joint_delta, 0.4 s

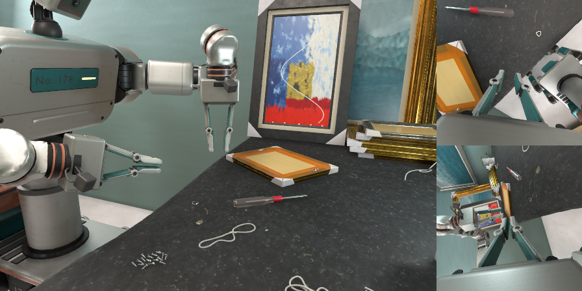R joints 63 67 -71 143 -153 22 -64, 480 -74 910, 45 86 -26, -6 -26 -96, 5. L joints 101 29 -72 103 142 -136 63, 554 137 913, 0 0 -100, -88 -48 0, 28. Torso joints 178. Camera 844 -580 1123, -36 89 -26, 93 38 1

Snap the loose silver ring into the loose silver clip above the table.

R199428707486369467505502 L473452510482476489455500
